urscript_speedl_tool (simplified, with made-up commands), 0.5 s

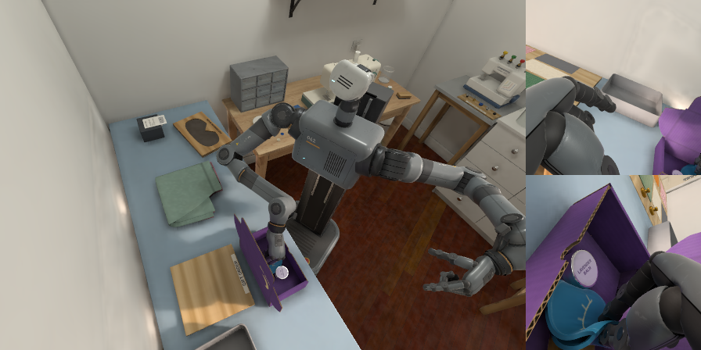R 80 991 378, -41 90 -14, 29 -1 -96, 0, tips 15 36 124, 24 50 125, 6 45 63, -14 42 56. L 506 701 247, -71 60 36, 45 0 89, 71, tips 17 13 122, 29 -105 124, 6 -44 75, -13 -40 67. Base. Camera 1046, 5 78 62, 100 -6 0

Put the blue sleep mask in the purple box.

right: speedl(in_tool([0.003, -0.019, 0.030, 0.00, 0.00, 0.00]), a=5)
right: rq_move(255)
right: set_thumb([-0.002, -0.044, 0.009])
right: set_index([0.007, 0.056, 0.015])
right: set_middle([0.000, -0.002, 0.015])
right: set_ring([0.000, -0.001, 0.012])
left: speedl(in_tool([0.000, 0.000, 0.000, 0.00, 0.00, 0.00]), a=5)
left: rq_move(68)
left: set_thumb([0.000, 0.000, 0.000])
left: set_index([0.000, 0.000, 0.000])
left: set_middle([0.000, 0.000, 0.000])
left: set_ring([0.000, 0.000, 0.000])
set_base([0.000, 0.000, 0.000])
